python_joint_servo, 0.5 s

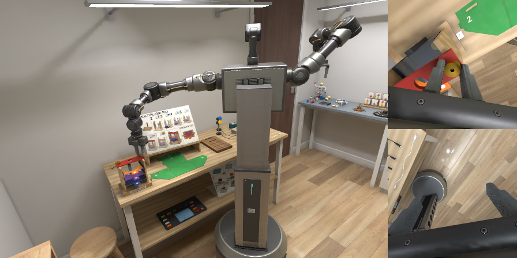R joints -19 133 23 109 -72 37 131, 426 -468 533, 0 0 -100, 0 -100 0, 110. L joints 134 97 61 79 74 -2 -87, -212 682 210, 0 0 -100, -5 -100 0, 27. Torso joints 915. Base. Camera -1318 68 840, 90 21 -37, 20 -98 -8
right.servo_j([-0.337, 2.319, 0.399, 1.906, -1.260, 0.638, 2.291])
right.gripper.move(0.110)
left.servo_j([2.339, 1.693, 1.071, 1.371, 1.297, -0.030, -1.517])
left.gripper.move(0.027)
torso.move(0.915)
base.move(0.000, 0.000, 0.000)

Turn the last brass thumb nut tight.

left.servo_j([2.330, 1.688, 1.065, 1.377, 1.311, -0.029, -1.527])
left.gripper.move(0.050)
